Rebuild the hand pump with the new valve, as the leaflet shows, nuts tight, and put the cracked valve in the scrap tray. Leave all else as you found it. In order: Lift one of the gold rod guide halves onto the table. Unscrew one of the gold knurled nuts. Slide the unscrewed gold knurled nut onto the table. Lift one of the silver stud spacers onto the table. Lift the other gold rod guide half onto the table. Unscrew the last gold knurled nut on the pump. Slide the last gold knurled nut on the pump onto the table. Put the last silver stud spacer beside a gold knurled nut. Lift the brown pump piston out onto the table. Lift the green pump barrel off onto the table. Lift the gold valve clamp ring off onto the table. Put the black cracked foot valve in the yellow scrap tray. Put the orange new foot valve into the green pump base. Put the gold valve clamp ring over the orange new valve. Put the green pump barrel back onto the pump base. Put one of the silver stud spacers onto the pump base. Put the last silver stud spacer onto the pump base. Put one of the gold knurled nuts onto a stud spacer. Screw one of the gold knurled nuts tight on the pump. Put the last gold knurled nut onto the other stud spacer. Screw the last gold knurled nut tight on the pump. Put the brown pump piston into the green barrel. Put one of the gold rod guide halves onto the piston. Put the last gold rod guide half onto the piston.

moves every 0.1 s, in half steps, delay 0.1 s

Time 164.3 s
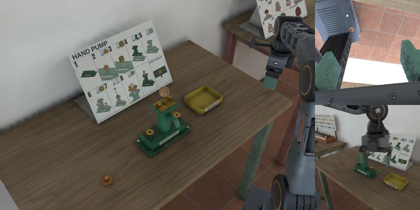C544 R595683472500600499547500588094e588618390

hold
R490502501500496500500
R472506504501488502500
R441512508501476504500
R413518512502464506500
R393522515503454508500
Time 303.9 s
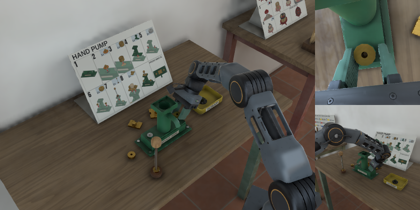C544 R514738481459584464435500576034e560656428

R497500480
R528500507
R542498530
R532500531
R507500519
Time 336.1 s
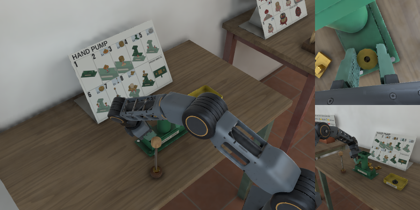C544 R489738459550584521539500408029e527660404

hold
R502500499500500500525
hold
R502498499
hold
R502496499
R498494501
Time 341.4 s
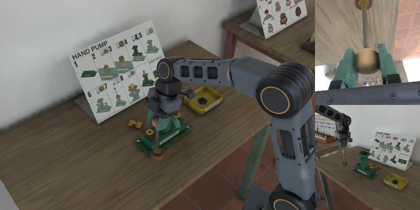C544 R496690431477595480565500424033e565619384

R505412538
R505416545
R507424555
R508430565
R511446573
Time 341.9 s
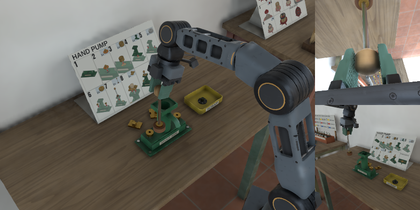C544 R498669444477595480565500424033e564621390

R512464583
R514484586
R512498587
R510508571
R507514550
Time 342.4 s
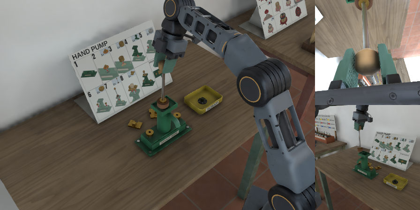C544 R501665465477595480565500424033e558632405

R506512528
R502506512
hold
hold
hold
R500508500
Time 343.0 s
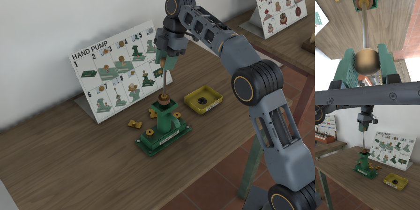C544 R501667469477595480565500424033e558635408

R502518499
R501524497
R502522499
R500524500
R500528500
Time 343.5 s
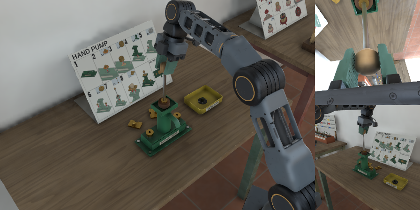C544 R502672469476595480565500424033e558634408

R500536500
R500546500
R500558500
R500564500
R500562500
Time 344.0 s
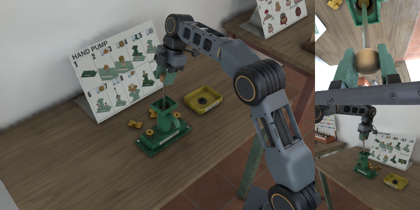C544 R501685469476595480565500424033e558633407

R500560500
R500546500
R500530500
R500520500
R500516500
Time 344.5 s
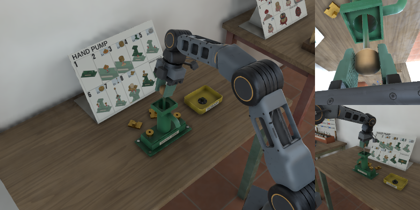C544 R501697469476595480565500424033e557635409

hold
hold
R500502500500502500514
R500500500
R500500500500500500500
R500498500
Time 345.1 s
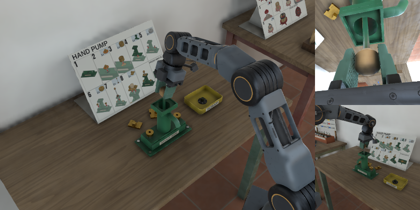C544 R501698469476595480564500424033e557635409

hold
R500494500
R499482498
R496466495
R492450494
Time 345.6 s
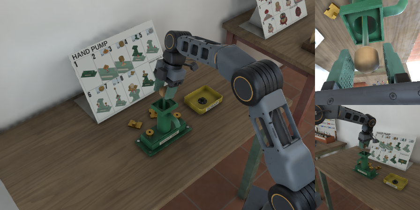C544 R501695469476595480565500424047e558634408

R485442495501498497500
R461448503504490494500
R433466513511482488500
R414510522514478485500
R414552522517476483500
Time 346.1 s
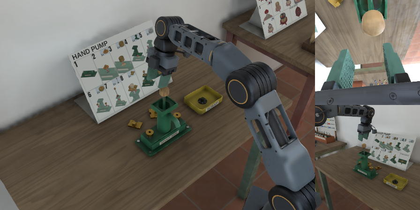C544 R491683470484597484571500430047e548644412

R434590517518474485500
R453610512519474487500
R467620509518476490500
R474624509518478490500
R477626508519478489500
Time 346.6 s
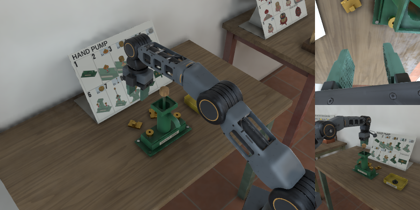C544 R476711474499600498586500448047e536660414

R477624508520478491500
R477618508518478491500
R480610509516480492500
R485588505513484495500
R489560504510488499500
